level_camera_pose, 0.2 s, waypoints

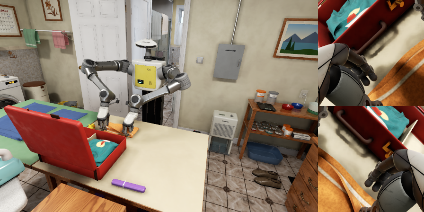R -359 637 1050, 2 99 16, -14 16 -98, 37, tips 14 24 134, 25 77 136, 7 77 135, -11 44 72. L -181 638 994, 7 99 14, 45 -16 88, 36, tips 14 -25 134, 25 -77 135, 7 -77 135, -11 -44 71. Base. Camera 1497, 2 40 92, 100 -4 0
R410659512502599516486516402037t500500500i500500500m500500500r500500500 L455660499507599514545484588036t500500500i500500500m500500500r500500500 B500500500

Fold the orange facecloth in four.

R410657510502599512486512402037 L454658496505599511545488588036t500501500
